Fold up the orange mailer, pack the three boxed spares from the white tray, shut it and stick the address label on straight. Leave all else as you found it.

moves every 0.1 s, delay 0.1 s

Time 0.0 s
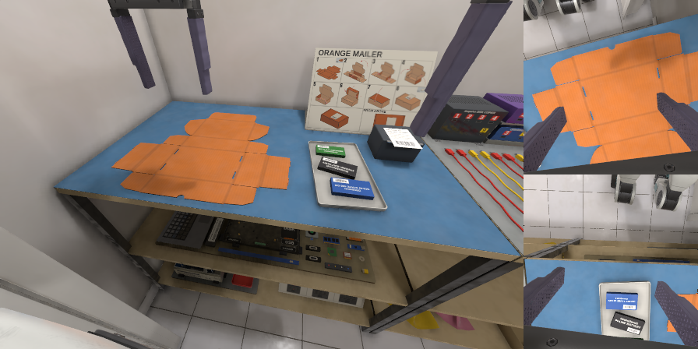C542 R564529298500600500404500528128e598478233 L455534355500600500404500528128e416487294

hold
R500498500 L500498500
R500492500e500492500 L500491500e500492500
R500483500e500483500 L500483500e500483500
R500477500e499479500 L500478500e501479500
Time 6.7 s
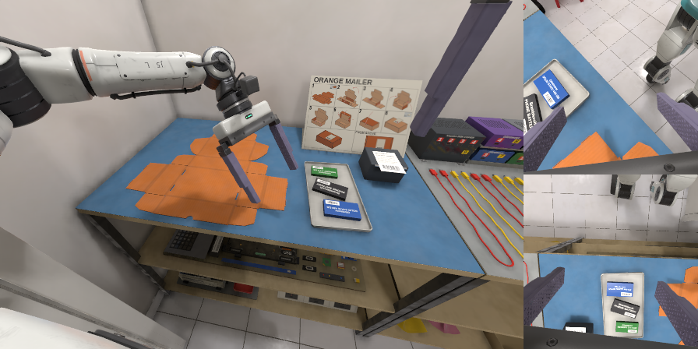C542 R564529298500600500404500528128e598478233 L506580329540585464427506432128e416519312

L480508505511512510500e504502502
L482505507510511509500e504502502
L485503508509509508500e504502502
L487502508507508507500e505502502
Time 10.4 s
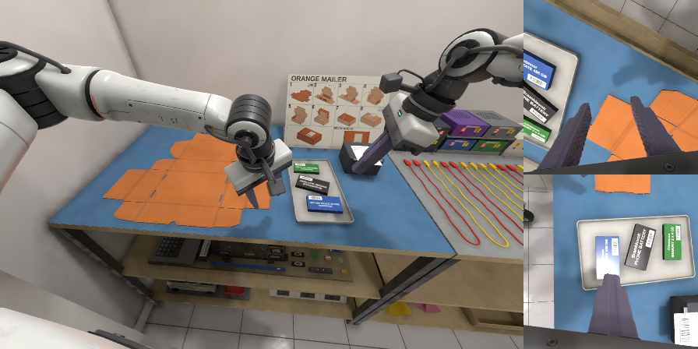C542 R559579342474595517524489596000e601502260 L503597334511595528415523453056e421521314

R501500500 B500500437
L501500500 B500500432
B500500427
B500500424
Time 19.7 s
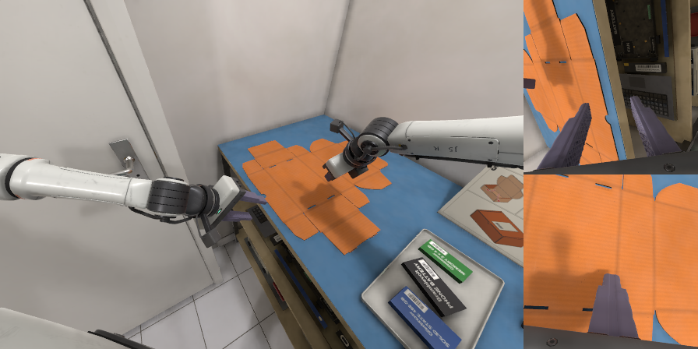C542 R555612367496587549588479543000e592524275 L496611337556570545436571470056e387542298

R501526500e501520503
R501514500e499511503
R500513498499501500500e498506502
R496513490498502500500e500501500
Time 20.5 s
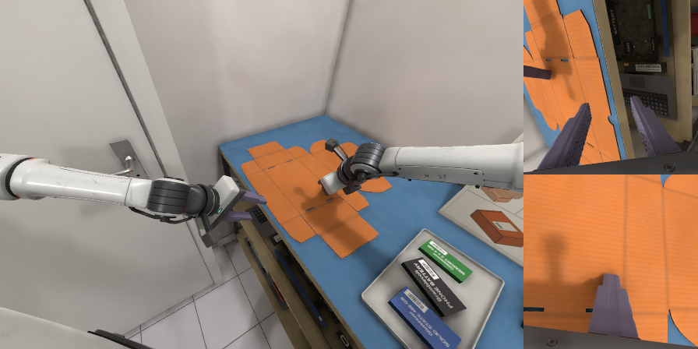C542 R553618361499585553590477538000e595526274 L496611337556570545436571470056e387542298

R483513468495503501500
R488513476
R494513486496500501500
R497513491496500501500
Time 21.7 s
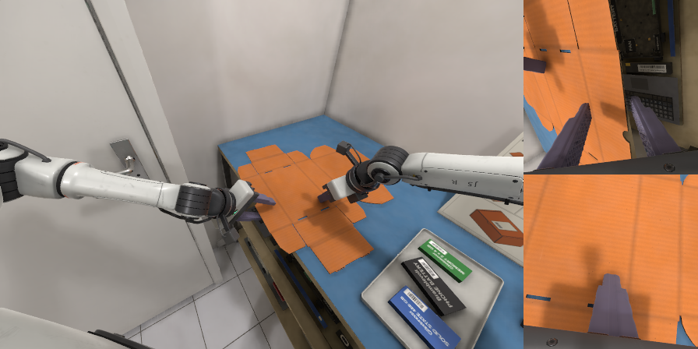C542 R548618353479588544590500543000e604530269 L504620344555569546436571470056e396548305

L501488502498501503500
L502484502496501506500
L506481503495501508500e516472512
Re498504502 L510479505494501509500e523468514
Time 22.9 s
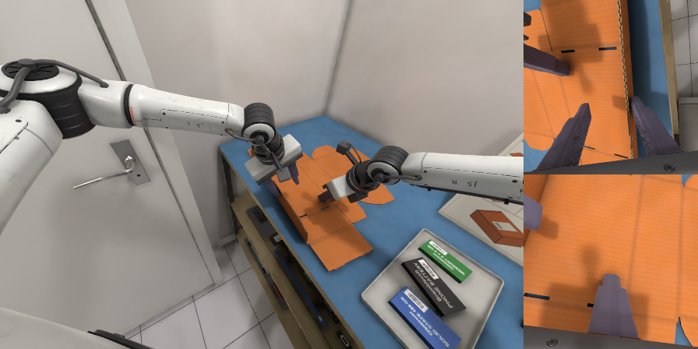C542 R548618354480587544590499543000e603530269 L522603352531591527417540462057e428526317

L525507511
L524511511499501498500
L521516510498501498500
L517519509498501497500
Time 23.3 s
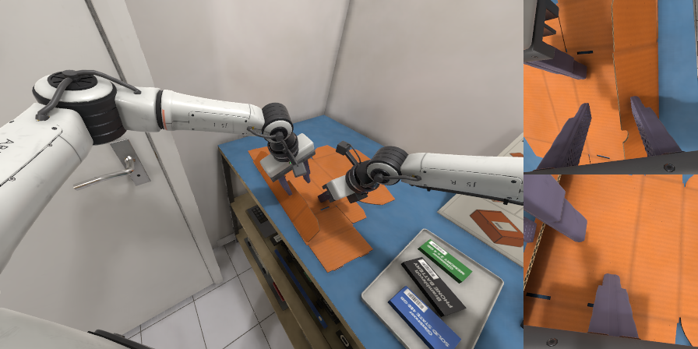C542 R548619354480587544590499543000e603530269 L530608355532592524416539462057e437530319

L512519507
L510521506500500498500
R499510498498499501500 L510524506500500498500
L509525505
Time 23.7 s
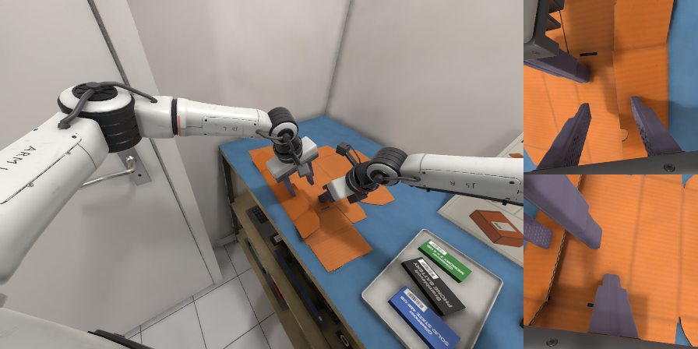C542 R549619354480587545590499543000e604530270 L532610357533592521416539461057e441533320

L508524505
hold
hold
L505520505
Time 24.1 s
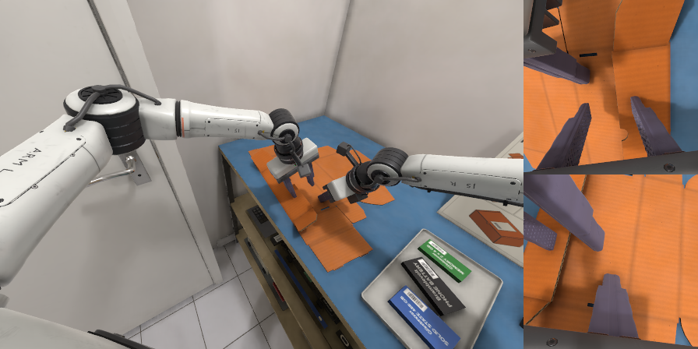C542 R549619354480587545590499543000e604530270 L533611357533592521416539461057e442534320

L495517508498500501500
L481512512495501505500
L468510518493501509500
L463507518492501510500
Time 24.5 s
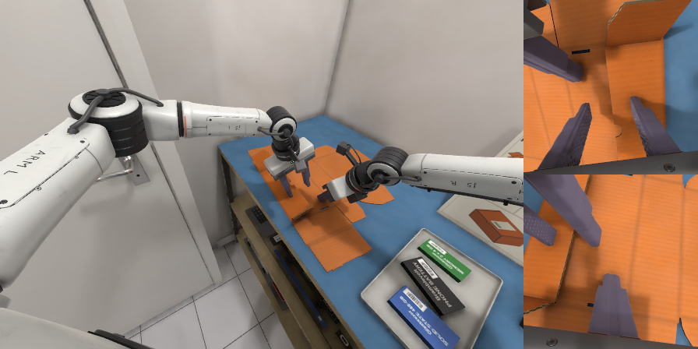C542 R548618354479587545590500543000e604530269 L526614360526596512413529460056e442536319

L464503516491501510500
L465500515490501510500
L467499514490501510500
L469499513491500510500
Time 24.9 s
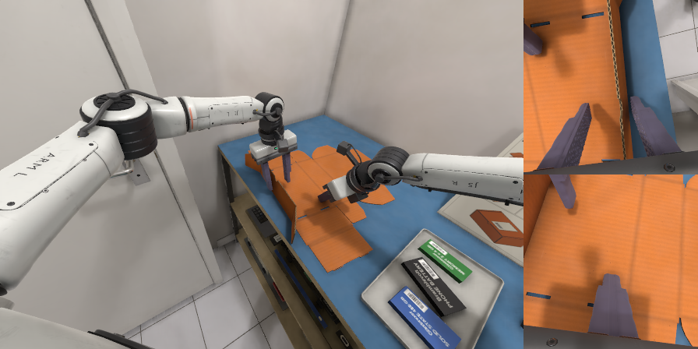C542 R548619354479587544590500543000e604530269 L510613366512599496410509458056e447537319

L480499508494500507500
hold
hold
L500501501500500500500
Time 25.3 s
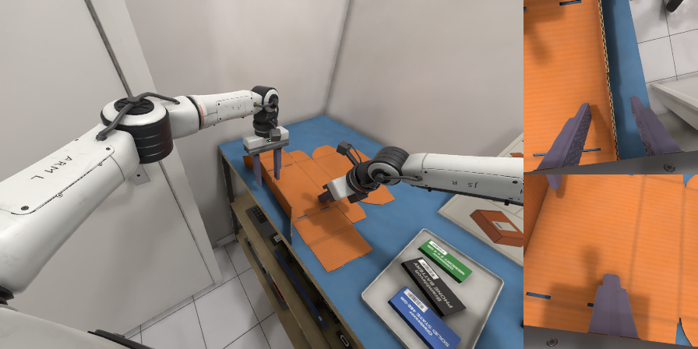C542 R548619354479587544590500543000e604530269 L505613368506599491409501458056e452538318

hold
R500510498498500500540 L500501501500500500460
R500510498498500500540 L501501501500500500460
R500510498499500500540 L501501501500500500460
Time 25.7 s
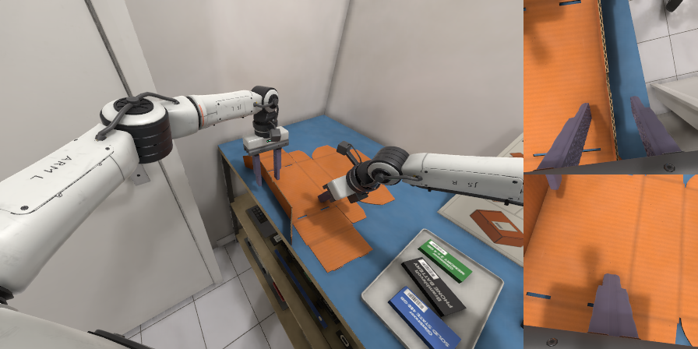C542 R548619354479587544590500543000e604530269 L505613368506599491409502458035e451538318

R500510498499500499540 L501501501500500500460
R500510498498500499540 L500502501500500500476
R495510496498499500534
hold
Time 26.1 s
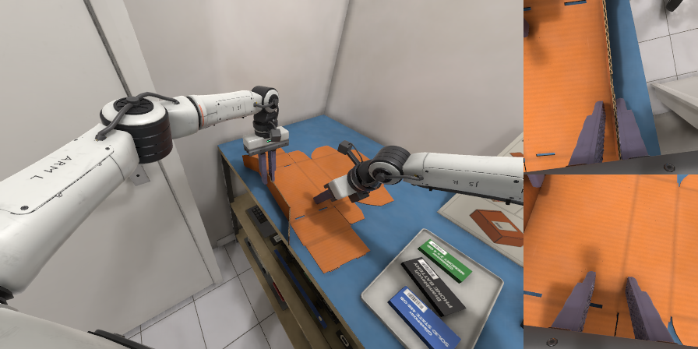C542 R549618354480587545590499543059e604530269 L505613368506599491409501458004e451538318

hold
R495508497
R495490497
R496469497498500500500
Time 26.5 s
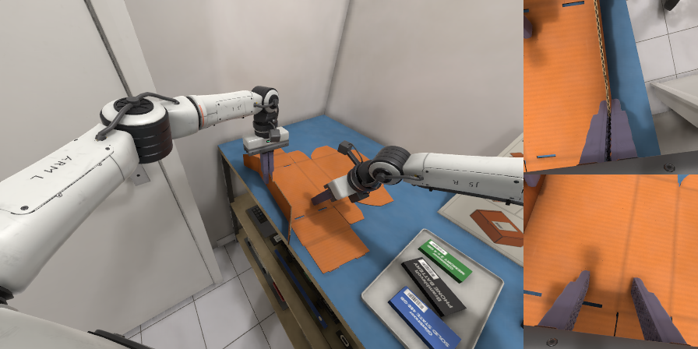C542 R548615353479588543590500543060e604529268 L505613367506599491409501459003e451537318

R503455498498505501500e503473492
R507459493497512502500 L499500500
R510474490495520504500 L498496496498498500500
R513488487493526506500 L497492492496496500500
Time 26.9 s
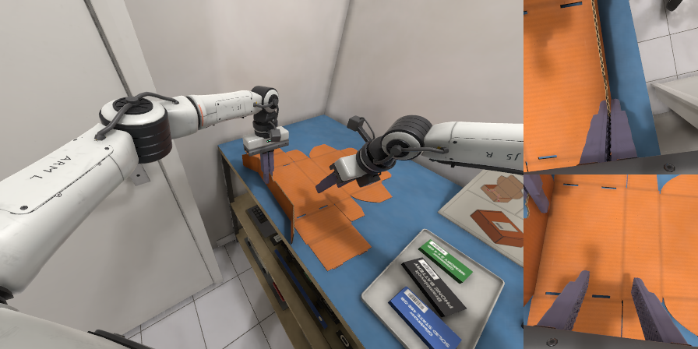C542 R551600349485589542598507521060e605518264 L505612366506599490410501457003e450537318

R516495486493528507500 L496489489495496500500
R516496485494529508500 L495488487494496500500
R515495485495529509500 L494487486494495500500
R515495485496528509500e507490488 L494487486494495499500
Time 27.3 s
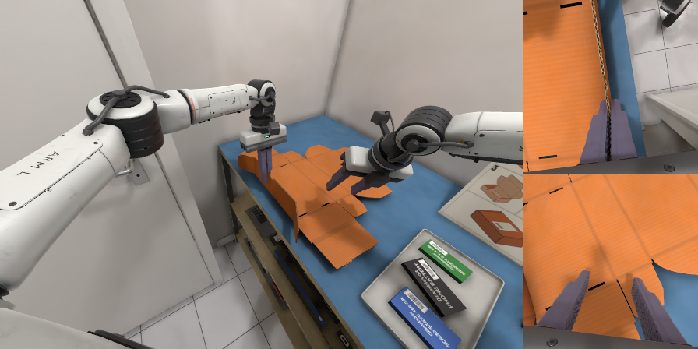C542 R558598344491591540597518481060e608514260 L503607362507598483413498451003e446535318

R515496485497528510500e508491487 L495487487494496499500
R515496485499528510500 L495489488494496499500
R515498486500528510500 L497493492496497500500
R514499486501528510500
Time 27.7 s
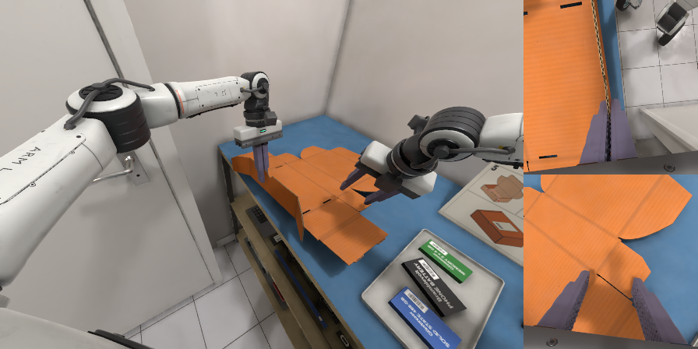C542 R564596337494591542576531443060e613511253 L500602357509597477416495446003e442533319

R515499486502527510500 L500500499
R514502487503526509500
R508510497502517506500e503502497
R502520508 L500500500
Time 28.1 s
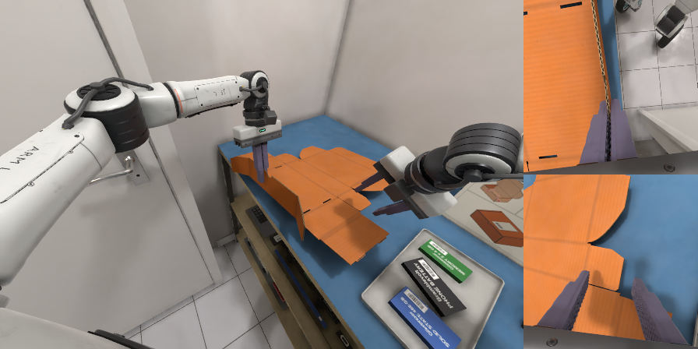C542 R570598333498588547547542422060e617512248 L500602357509597477416495446003e442533319

R499525513
R499524512e498522514
R498512511
R497499510
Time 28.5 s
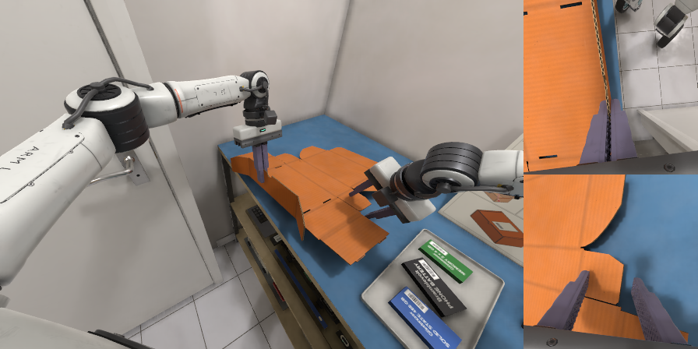C542 R569607338498589546546542422060e615518254 L500602357509597477416495446003e442533319

R495491508500500499500 L500504499501500500500
R496490506499500497500 L500509498503500500500
R495492509497500495500 L500512497504500500500e490498500
R492495512496499494500 L500513496504500500500
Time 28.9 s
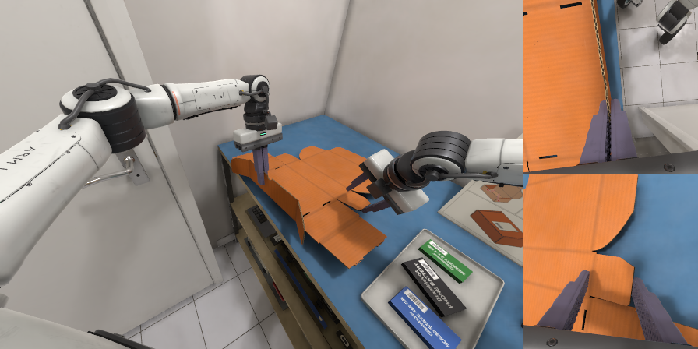C542 R567603342503590543549536421061e611516258 L500606356508598483416497445003e439533319

R488498515494499493500 L501513496505501500500
R485502518493500493500 L501513497504501500500
R482505519493500493500 L501512497503501500500
R481508519492500492500 L500511497503501500500
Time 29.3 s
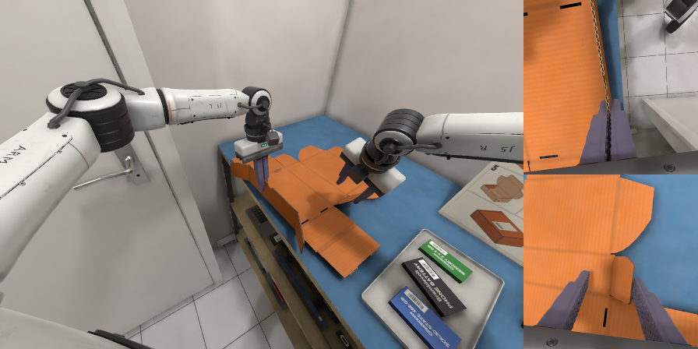C542 R560604350513594532553521418060e597516270 L501612355507599491417501445003e436533318

R483509520491500492500 L500507498502501500500
R485509521490500493500
R487511521492500494500
R488513519494500496500
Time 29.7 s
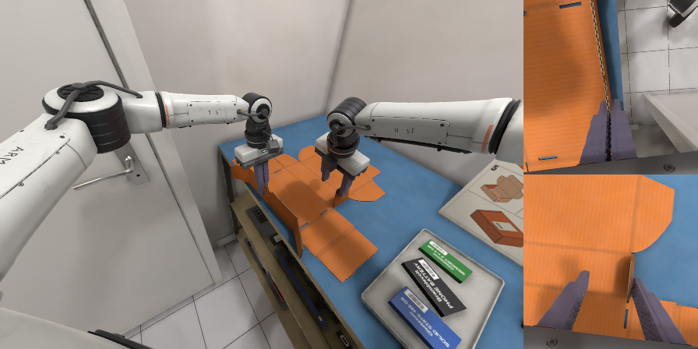C542 R554608358522596519554505416060e576525282 L501613355507599492416501445003e435533318

R491516515497500497500
R494518512499500498500
R497516509
R499513505
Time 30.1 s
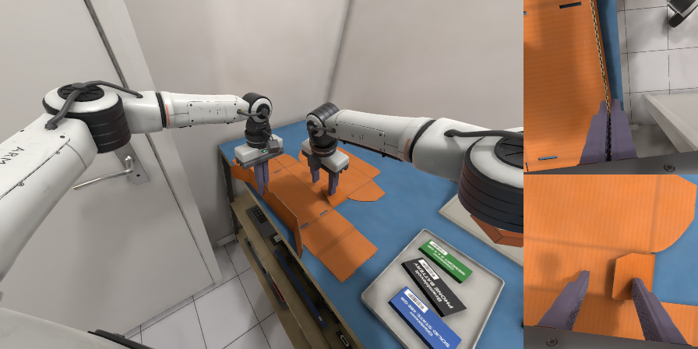C542 R551615363525596515554499416060e563534285 L501613355507599492416501445003e435533318

R500508503
R501501501
R506485493
R512471484500500501500
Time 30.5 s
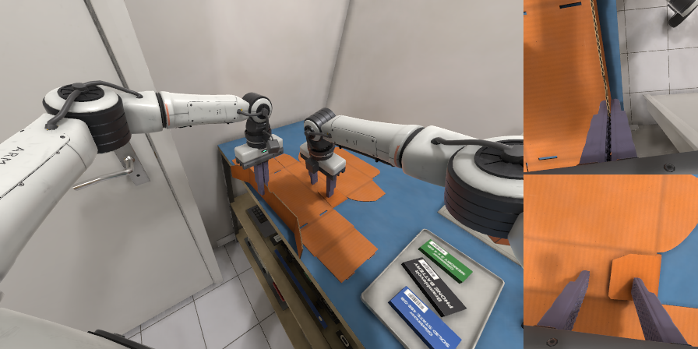C542 R552615362525596516554500416060e565533284 L501613355507599492416501445003e435533318

R515473477497500505500
R518485474494500509500
R529495477492500511500
R537501481492500511500
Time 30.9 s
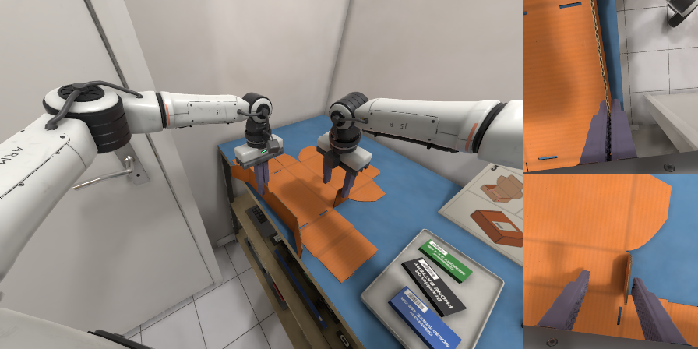C542 R561607352514599509554500416060e583525279 L501613355507599492416501445003e435533319

R526502488495500508500
R509501496
hold
hold
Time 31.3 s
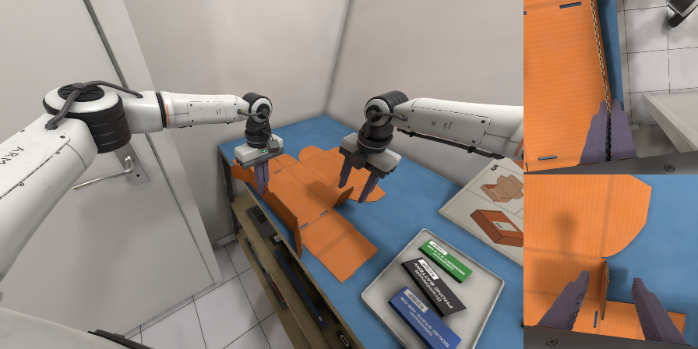C542 R567607349507600505554501416060e590526277 L501613355507599492416501446003e435533318

R501500500499500500460
R500500500500500500460
R499500500500500500460
hold
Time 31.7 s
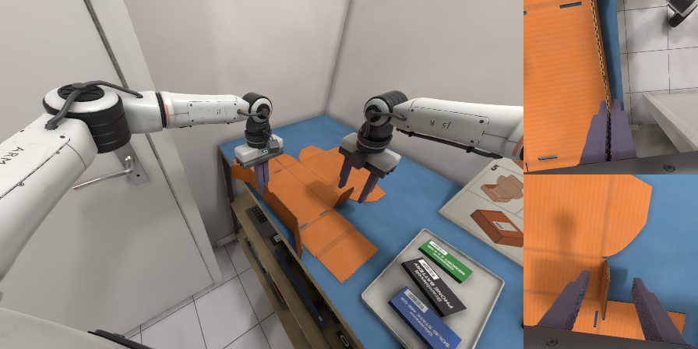C542 R567607349507600505554500416057e590526277 L501613355507599492416501446003e435533318

R500500500500500500460
R500500500500500500465
hold
hold
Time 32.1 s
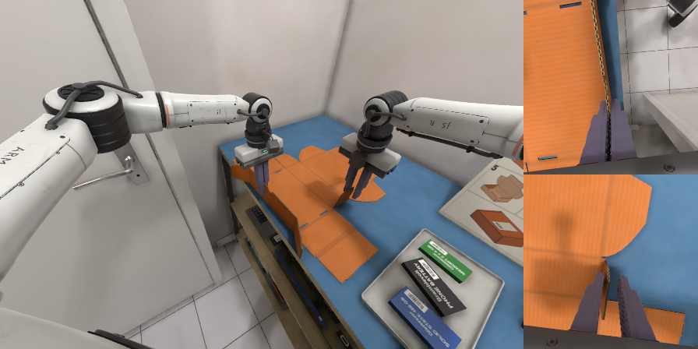C542 R567607349506600505554501416004e590526277 L501613354507599492416501446003e435533318

hold
hold
L498500502499499500500
hold
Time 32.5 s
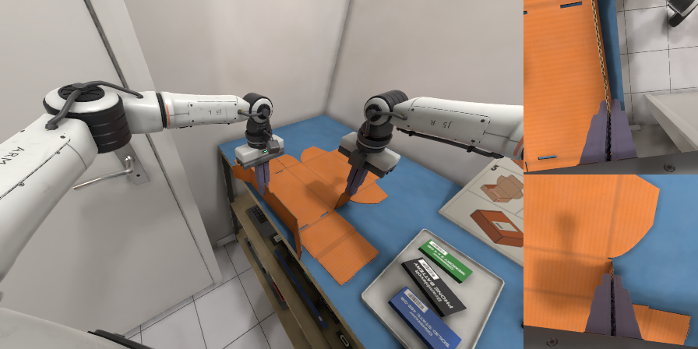C542 R567607349506600506554502416002e590526277 L501613354507599492415502447003e435533319

hold
R497498501499499498506
R489494501
R481491495
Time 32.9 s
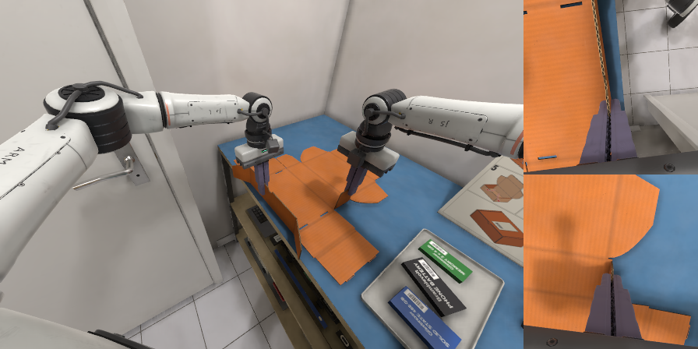C542 R565606349508599505554500416002e587525277 L500613355507599491415501447003e435533318

R475491488 L501501500
R469494483499498503506e499488498
R465499480499497502500
R464506479502498498506
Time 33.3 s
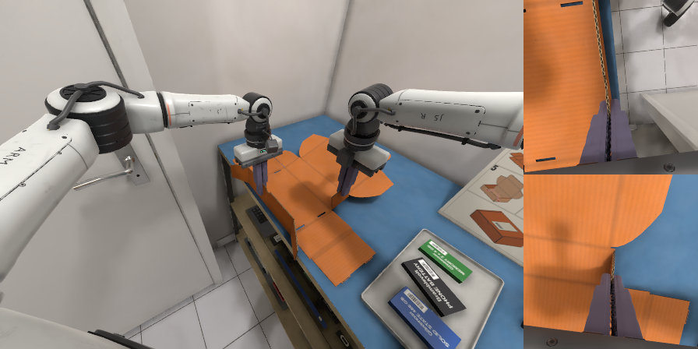C542 R555603344511599506554499416004e586520277 L499613355505599491415499447003e435533319

R466512480505498493500
R471516484508499489500
R477519488509500487500
R482520492507500488500
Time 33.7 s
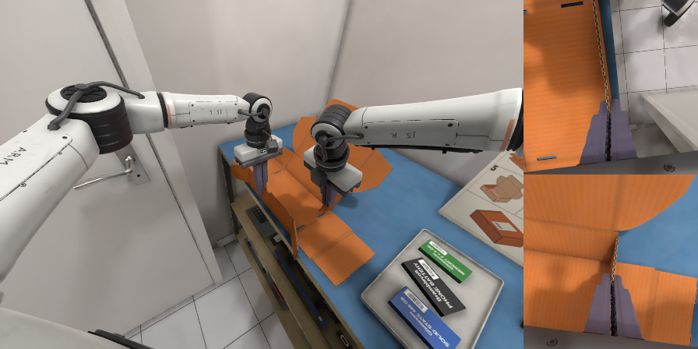C542 R544608337532593519552500415003e577515279 L500613355505599491415500447003e436533319

R488518495505500491500
R493512498503500496500
R496507499
hold
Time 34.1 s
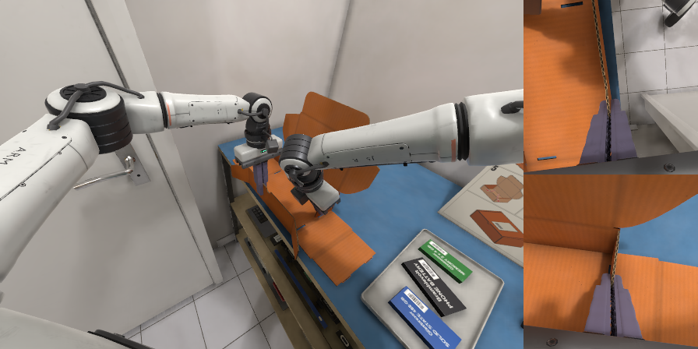C542 R542611336539589523551500414003e569516281 L500613355505599491415500447003e435533319

hold
R504505507499494502508 L507500501501494498508
R510505515499489502500 L510500502501489498500
R513504520499486502500 L512500502500486499500
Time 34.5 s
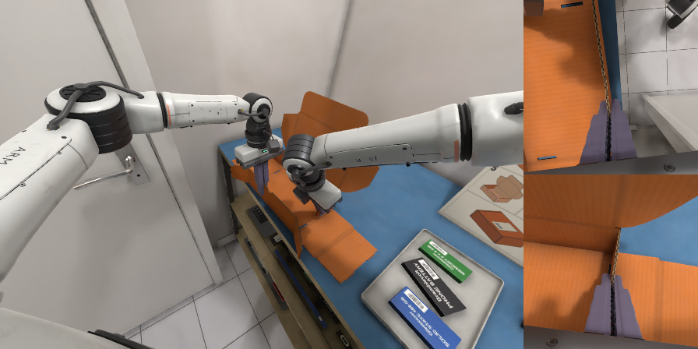C542 R545612340536589527560500420003e572516281 L502613355507599492421500439003e435533319

R516503523499484501500 L515500500500484499500
R518503523499482501500 L518500498500482499500
R520502523500480501500 L521500496500480499500
R522503523500479501500 L525500493500479499500
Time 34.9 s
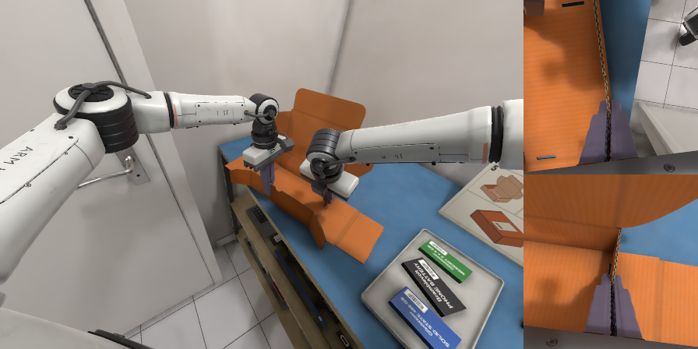C542 R553612349529590534576500435003e581518278 L507613354508599494437500422003e439533319

R524503523500479501500 L529500491500479499508
R526503520499478501500 L533500489501478499500
R526503518499477501500 L537500486501477499500
R526503515500478501500 L540500484501478499500
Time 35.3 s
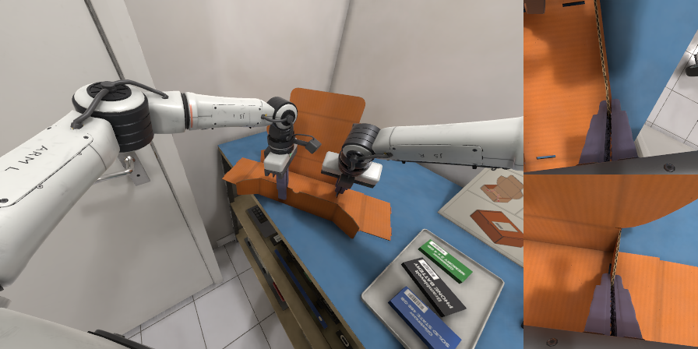C542 R566612359517590541593500463003e593521274 L520613349510599497465500406004e447532318

R526503511500478501500 L542500483501479499500
R525502508500479500500 L542500482501479499500
R524502505499480500500 L543500481501479499500
R522502502499481501500 L542500481501481499500e535495489
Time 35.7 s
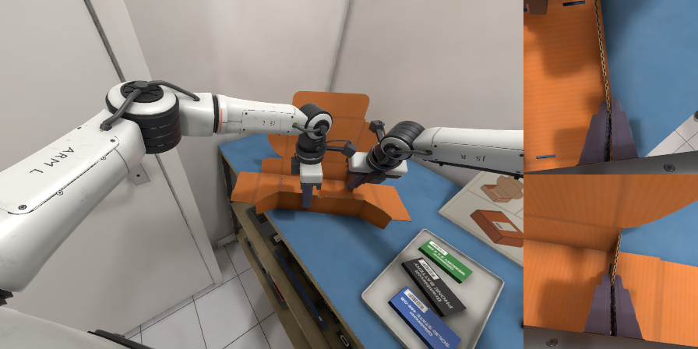C542 R579612363502590544600500496003e603526268 L540613339510600500499500400004e461531316

R521502499500483501500 L540500482501483499500
R518503497500485500500 L536500484501485499500
R514503497500487500500 L530500487501488499500
R508506497501493500500 L518500494501492499500
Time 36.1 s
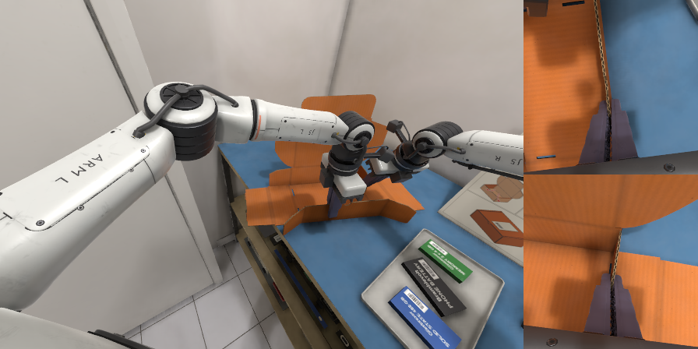C542 R586612363494589544599500515003e609530264 L552613332510600502517500401003e475531310

R502510497503498501500
R500513497505500501500
R500516497505500501500e506503494
R500516497505501501500
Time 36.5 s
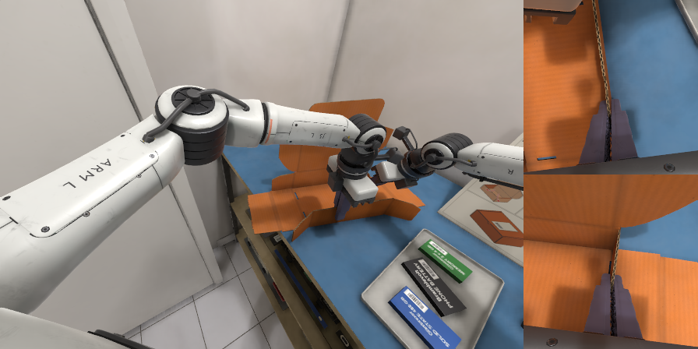C542 R587614363492585552599500515003e613531261 L554613332510599502519500402003e476531310

R500517497504501500500
R500522497501500500500
R501524498498500499500
R501519499491500498500
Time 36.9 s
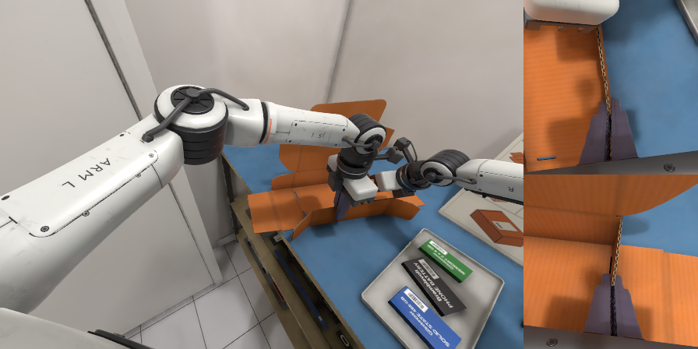C542 R587618363492582556599500515003e614533260 L554613332510599503519501402003e476531310

R501519499485500498500 L501500500
R500519498487500498500
hold
hold
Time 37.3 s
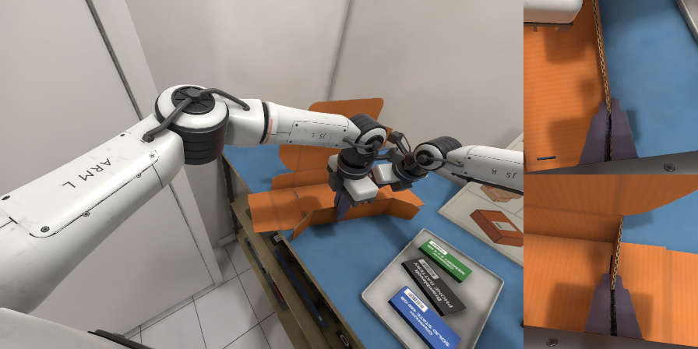C542 R587618364493589545599500515003e609534265 L554613332510599504519502402003e477531310

R500518498498500499490 L500500501500500500515
hold
hold
hold
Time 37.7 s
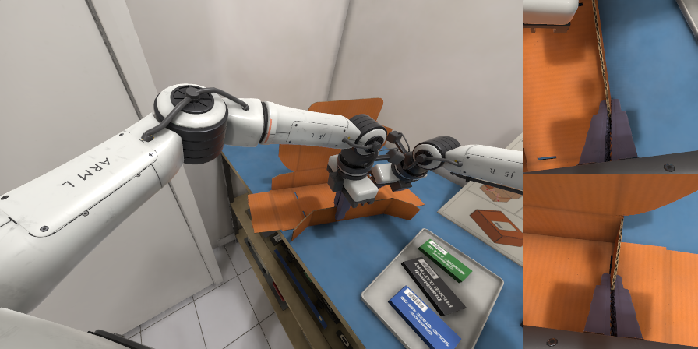C542 R587618364494589545599500515003e609533265 L554613332510599504519502402011e476531310

L500500501499499500500
hold
L501498502
L501481502
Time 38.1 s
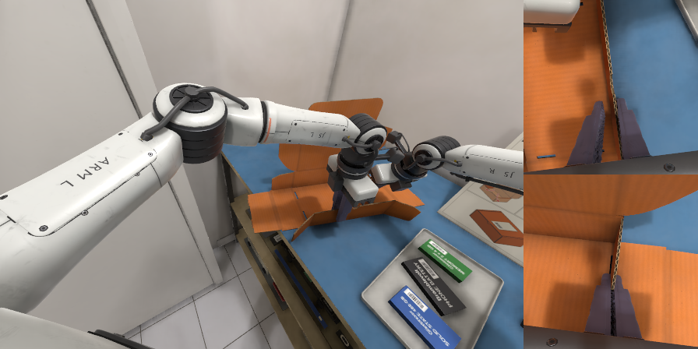C542 R587618364494589545599500514002e609533265 L554612332510599504520502402018e476531310

L500464500499497500500
L493467494499488499500
L487479488498478497500
L484492486498472495500
